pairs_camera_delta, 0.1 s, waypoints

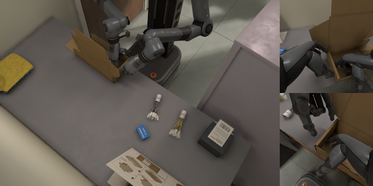R -90 -181 1337, 45 30 84, -44 90 -9, 72, tips 17 -13 122, 29 108 123, 6 44 75, -13 40 67. L -76 -139 1237, -37 0 93, 61 -76 25, 47, tips 17 -4 124, 28 -92 125, 6 -43 75, -13 -40 67. Base. Camera 1146, 1 -45 -89

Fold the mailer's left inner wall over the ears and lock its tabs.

R: position x=-1 y=+1 z=+7 rotation rx=+1.5 ry=+0.1 rz=+0.3 grip=-1 thumb thumb_x=+0 thumb_y=+0 thumb_z=+0 index index_x=+0 index_y=+0 index_z=+0 middle middle_x=+0 middle_y=+0 middle_z=+0 ring ring_x=+0 ring_y=+0 ring_z=+0 | L: position x=-19 y=-13 z=+1 rotation rx=-6.4 ry=+1.0 rz=+0.3 grip=-26 thumb thumb_x=+1 thumb_y=-12 thumb_z=-1 index index_x=-1 index_y=+11 index_z=+1 middle middle_x=+0 middle_y=+0 middle_z=-2 ring ring_x=+0 ring_y=+0 ring_z=-1 | base forward=+0 left=+0 turn_left=+0.0
